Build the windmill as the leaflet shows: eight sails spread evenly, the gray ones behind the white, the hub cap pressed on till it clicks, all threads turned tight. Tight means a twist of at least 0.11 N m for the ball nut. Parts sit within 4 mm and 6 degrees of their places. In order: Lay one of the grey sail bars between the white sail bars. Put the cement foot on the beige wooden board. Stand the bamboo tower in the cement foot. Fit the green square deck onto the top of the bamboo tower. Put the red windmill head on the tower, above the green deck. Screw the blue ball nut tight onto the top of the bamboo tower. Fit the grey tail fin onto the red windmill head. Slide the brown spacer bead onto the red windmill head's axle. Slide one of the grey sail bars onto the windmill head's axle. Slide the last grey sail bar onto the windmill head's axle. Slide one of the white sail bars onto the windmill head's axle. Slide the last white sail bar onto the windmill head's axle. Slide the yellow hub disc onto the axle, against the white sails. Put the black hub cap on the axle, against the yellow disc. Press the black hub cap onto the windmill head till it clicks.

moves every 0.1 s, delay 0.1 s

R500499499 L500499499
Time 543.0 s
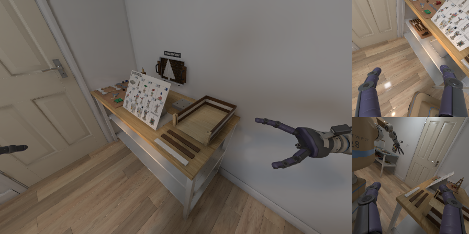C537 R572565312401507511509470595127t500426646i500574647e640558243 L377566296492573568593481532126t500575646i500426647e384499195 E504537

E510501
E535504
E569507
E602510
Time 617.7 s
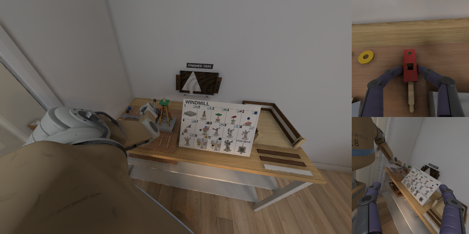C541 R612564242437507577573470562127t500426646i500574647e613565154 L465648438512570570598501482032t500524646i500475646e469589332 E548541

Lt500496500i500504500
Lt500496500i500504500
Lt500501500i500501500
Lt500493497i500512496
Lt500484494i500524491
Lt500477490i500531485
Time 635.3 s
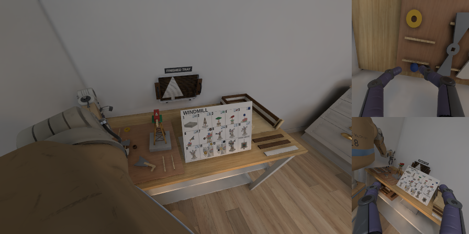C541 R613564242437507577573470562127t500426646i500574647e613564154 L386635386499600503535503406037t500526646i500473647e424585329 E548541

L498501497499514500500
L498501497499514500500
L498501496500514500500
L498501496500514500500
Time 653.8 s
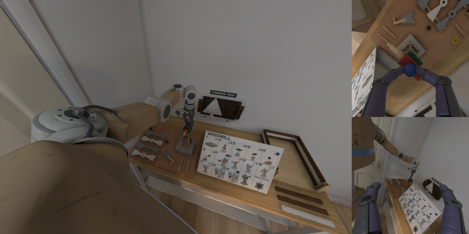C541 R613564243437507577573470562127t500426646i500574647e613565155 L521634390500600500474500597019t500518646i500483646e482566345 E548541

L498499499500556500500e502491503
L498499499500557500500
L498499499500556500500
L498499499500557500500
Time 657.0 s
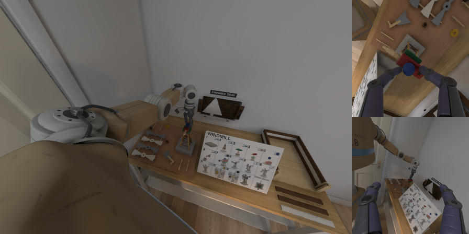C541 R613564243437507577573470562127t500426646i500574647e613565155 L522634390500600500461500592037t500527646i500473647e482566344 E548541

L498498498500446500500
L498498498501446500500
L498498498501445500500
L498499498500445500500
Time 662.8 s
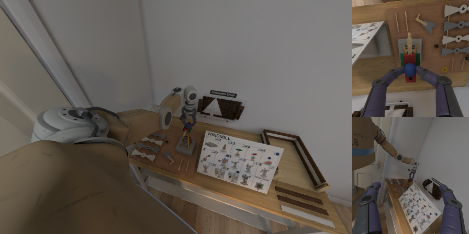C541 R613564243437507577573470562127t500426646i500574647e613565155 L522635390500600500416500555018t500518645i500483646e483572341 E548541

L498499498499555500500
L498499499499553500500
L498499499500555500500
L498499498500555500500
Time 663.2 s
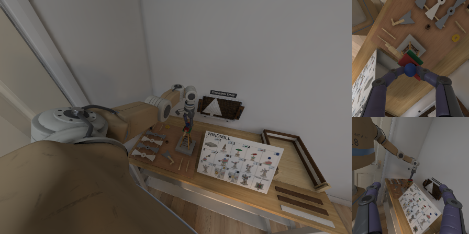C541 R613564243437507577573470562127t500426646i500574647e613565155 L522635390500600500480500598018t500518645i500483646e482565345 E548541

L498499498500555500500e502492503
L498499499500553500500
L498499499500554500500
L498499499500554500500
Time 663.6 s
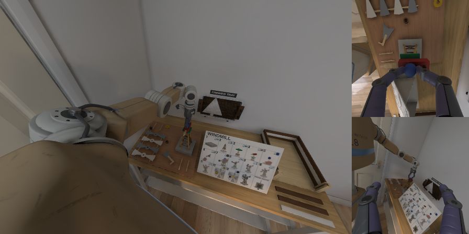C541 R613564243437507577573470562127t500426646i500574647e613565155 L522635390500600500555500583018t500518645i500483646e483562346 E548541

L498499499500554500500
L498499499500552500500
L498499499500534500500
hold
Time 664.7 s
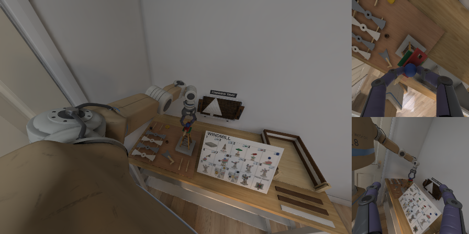C541 R613564243437507577573470562127t500426646i500574647e613565155 L521635390500600500595500530024t500520645i500480646e483559347 E548541

Lt500508500i500492500
Lt500505500i500495500
hold
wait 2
L499498498500489499500
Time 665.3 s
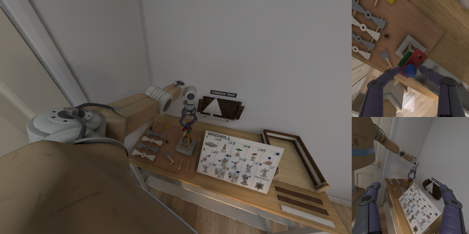C541 R613564243437507577573470562127t500426646i500574647e613565155 L521635390500600500595500530038t500528646i500473646e483559347 E548541

L499498498500468499500
L498498498500452500500e499507498
L498498498500446500500
L498498498500446500500
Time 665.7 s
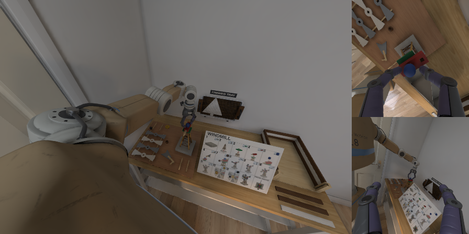C541 R613564243437507577573470562127t500426646i500574647e613565155 L522635390500600500570500572038t500528646i500473646e483561346 E548541

L498498497500446500500
L498499497500446500500
L498499498500446500500
L498499498500446500500e501513494
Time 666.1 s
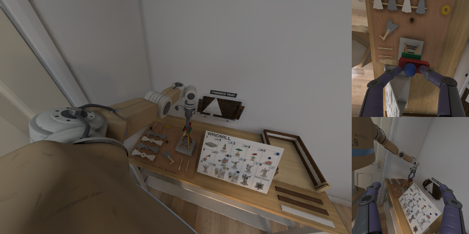C541 R613564243437507577573470562127t500426646i500574647e613565155 L522635390500600500500500600038t500528646i500473646e482564345 E548541

L498498499501445500500
L498498498500446500500
L498498498500446500500
L499498498500446500500
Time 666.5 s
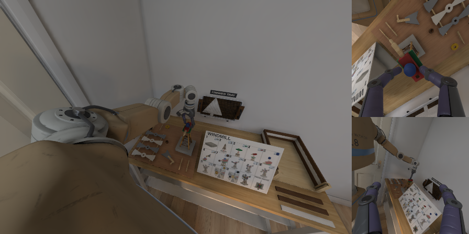C541 R613564243437507577573470562127t500426646i500574647e613565155 L521635390500600500436500577038t500528646i500473646e482569343 E548541

L499499498501446500500
L499498498501445500500
L498499498500446500500
L498499498500446500500
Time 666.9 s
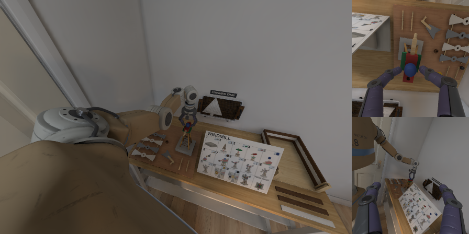C541 R613564243437507577573470562127t500426646i500574647e613565155 L522635390500600500400500499038t500528646i500473646e484577337 E548541

L498498499501446500500
L499498499501446500500
L499499499501446500500
L499499499501446500500
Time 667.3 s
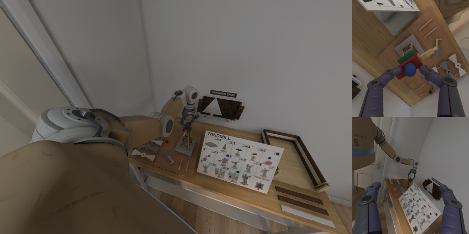C541 R613564243437507577573470562127t500426646i500574647e613565155 L521635390500600500429500429038t500528646i500473646e485581334 E548541

L498499498500446500500
L498498499500446499500
L499498500501446500500
L499499499501447500500
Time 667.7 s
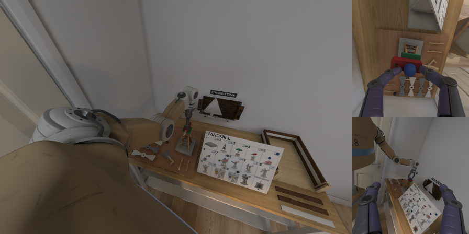C541 R613564243437507577573470562127t500426646i500574647e613565155 L521635389500600500500500400038t500528646i500473646e485583332 E548541

L498499499500446500500
L498499499500446500500
L498498500500446500500
L498499499500446500500
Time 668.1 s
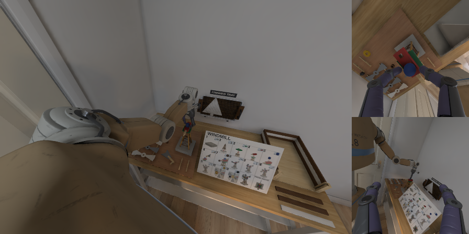C541 R613564243437507577573470562127t500426646i500574647e613565155 L521635389500600500570500428038t500528646i500473646e486582332 E548541

L499499499500445500500
L499498499501458500500
L498498499501480500500
L498499499500494500500
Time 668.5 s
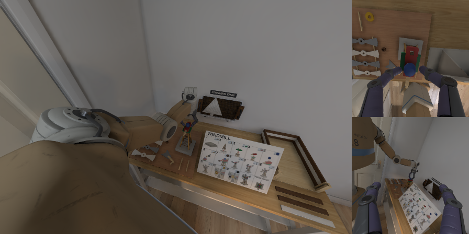C541 R613564243437507577573470562127t500426646i500574647e613565155 L522635389501600500599500484038t500528646i500473646e488581332 E548541

hold
hold
hold
Lt500489500i500511500
L498499500
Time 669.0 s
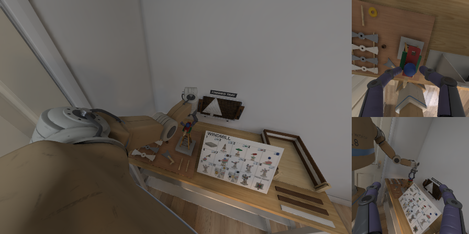C541 R613564243437507577573470562127t500426646i500574647e613565155 L522635389500600500599500489034t500526646i500475646e488581332 E548541

Lt500492500i500507500
Lt500497498i500508497
Lt500489495i500519492
Lt500482492i500528486
Lt500480491i500528486
Li500528486
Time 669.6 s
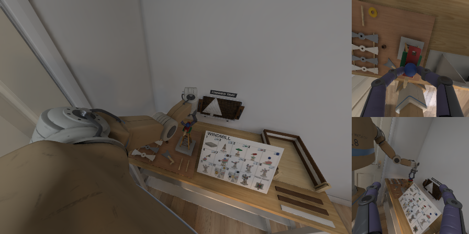C541 R613564243437507577573470562127t500426646i500574647e613565155 L521635390500600500599500489020t500519645i500482645e488580332 E548541

Lt500485494i500522491
Lt500492498i500513496
hold
hold
Lt500491497
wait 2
L498499499500522500500
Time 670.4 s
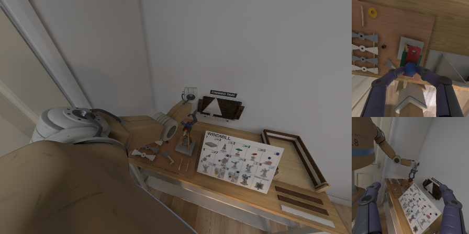C541 R613564243437507577573470562127t500426646i500574647e613565155 L521635390500600500599500489020t500519645i500482646e488580332 E548541

L498499499500544500500
L498499499500554500500t500490496i500514495
L498499499500554500500t500488496i500517494
L499499499500554500500t500486495i500520492
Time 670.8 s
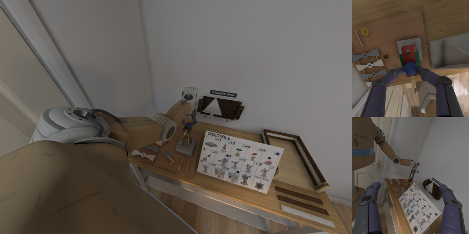C541 R613564243437507577573470562127t500426646i500574647e613565155 L521635390500600500576500435019t500518645i500482646e486582332 E548541

L499499499500554500500t500484494i500523490
L498499499500554500500t500483493i500526489
L498499499500554500500t500482492i500528487
L498499500499553500500i500527487
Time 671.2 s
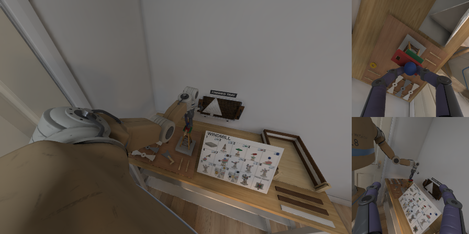C541 R613564243437507577573470562127t500426646i500574647e613565155 L521635389500600500508501400018t500517645i500483646e485583332 E548541

L498499500499554500500t500483492i500526488
L498499499499555500500
L499499499500554499500t500484493i500525489
L499499499500554499500e499488510
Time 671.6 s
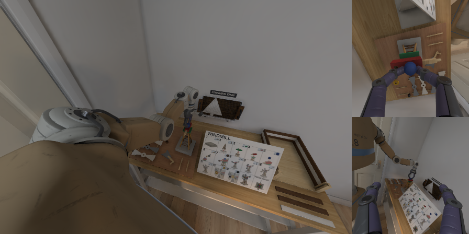C541 R613564243437507577573470562127t500426646i500574647e613565155 L521635390500600500435500424018t500517645i500483646e485581333 E548541

L498499499500554500500
L498499499499554500500
L498499499499554500500
L499499498500554500500
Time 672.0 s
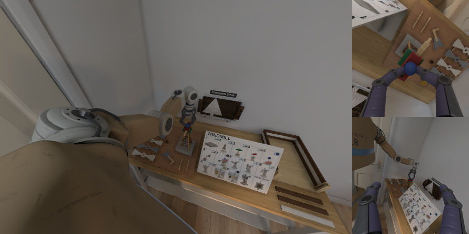C541 R613564243437507577573470562127t500426646i500574647e613565155 L522635390500600500400500491018t500517645i500483646e484576338 E548541

L498499498500554500500
L498499498500554500500
L498499499500553501500
L498499499500553501500
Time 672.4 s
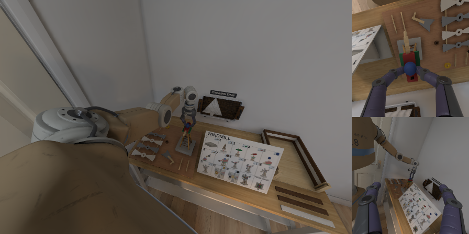C541 R613564243437507577573470562127t500426646i500574647e613565155 L522636390500600501423500564018t500517645i500483646e482570342 E548541

L497499499499554500500
L497499499499555500500
L498499498500555500500
L498499498500554500500
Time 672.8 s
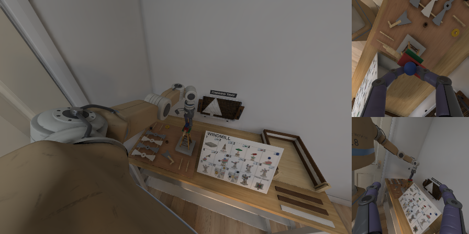C541 R613564243437507577573470562127t500426646i500574647e613565155 L522636390500600500481500598018t500517645i500483646e482565345 E548541

L498499499500554500500
L498499499500554500500e502495501
L498499498500554500500
L498499498500555500500
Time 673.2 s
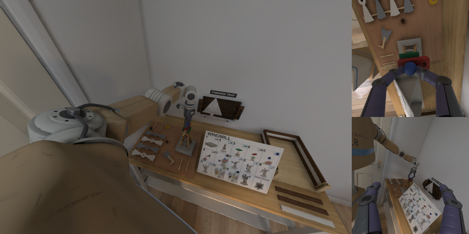C541 R613564243437507577573470562127t500426646i500574647e613565155 L522635390500600500563500578018t500517645i500483646e483561346 E548541

L498499499500551500500
L498499499500533499500
L498499499500512499500
hold
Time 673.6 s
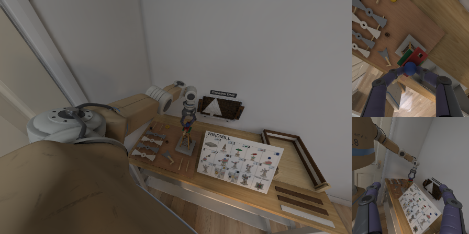C541 R613564243437507577573470562127t500426646i500574647e613565155 L521635390500600500595500531018t500517645i500483646e483559347 E548541

L498499499500500500500
hold
hold
Lt500488495i500519492
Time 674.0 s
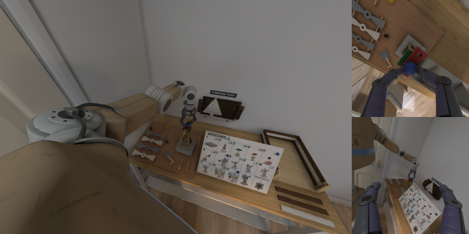C541 R613564243437507577573470562127t500426646i500574647e613565155 L522635390500600500595500530020t500519645i500482646e483559347 E548541

Lt500496499i500507498
Lt500501500i500499500
Lt500503500i500497500
Lt500505500i500495500
Lt500508500i500492500
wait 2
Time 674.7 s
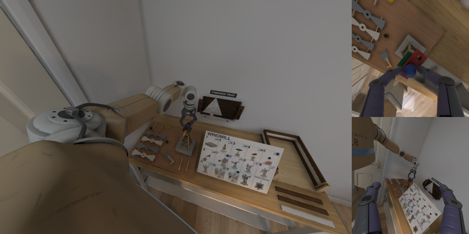C541 R613564243437507577573470562127t500426646i500574647e613565155 L522636390500600500595500530035t500526645i500475646e483559347 E548541

Lt500501501
hold
L498498498500497500500
L498498498500479500500
L499498498500458500500
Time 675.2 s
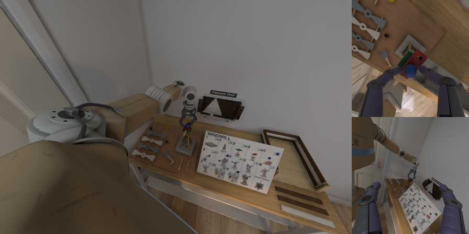C541 R613564243437507577573470562127t500426646i500574647e613565155 L521636390500600500591500541038t500527646i500473646e483559347 E548541

L499498498501448500500
L498498498501446500500e500509497
L498499497500446499500
L498499498500445499500
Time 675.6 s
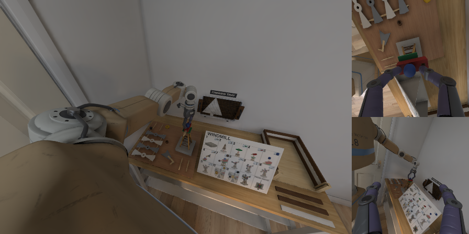C541 R613564243437507577573470562127t500426646i500574647e613565155 L522635390500600500538500593038t500527646i500473646e482562346 E548541

L498498498500446500500
L498498498500447500500
L498499498500446500500e501511495
L498498498500445500500
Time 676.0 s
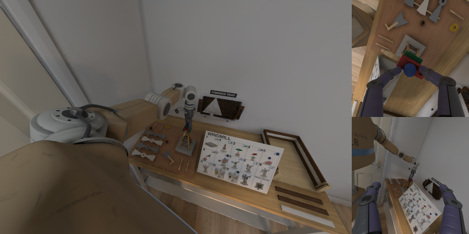C541 R613564243437507577573470562127t500426646i500574647e613565155 L522635390500600500462500593038t500527646i500473646e482566344 E548541

L498498498500446500500
L499498498500447500500
L498499498500446500500
L499499498501446500500
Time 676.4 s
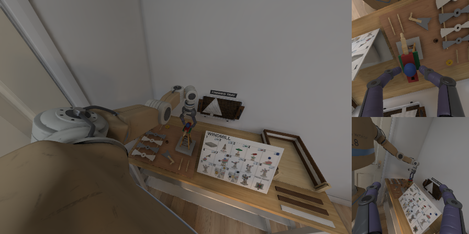C541 R613564243437507577573470562127t500426646i500574647e613565155 L522635390500600500412500548038t500527646i500473646e483570342 E548541

L498498498501446500500
L498498498500446500500
L498499498500446500500
L499499499501446500500
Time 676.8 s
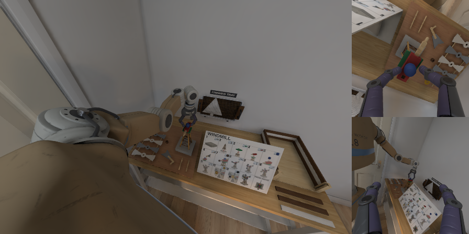C541 R613564243437507577573470562127t500426646i500574647e613565155 L521635390500600499407499462038t500527646i500473646e484577337 E548541

L499499499501447500500
L499498499501446500500
L498498499501446500500
L498499499501447500500
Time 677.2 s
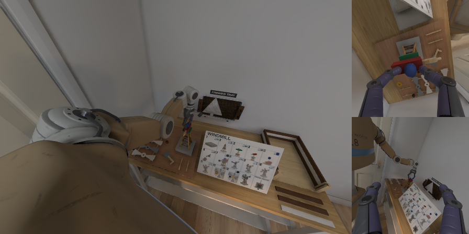C541 R613564243437507577573470562127t500426646i500574647e613565155 L521635390500600500460500409038t500527646i500473646e485581333 E548541

L499499499500446499500
L499498499500447499500
L498498499500446500500
L498499499500447501500
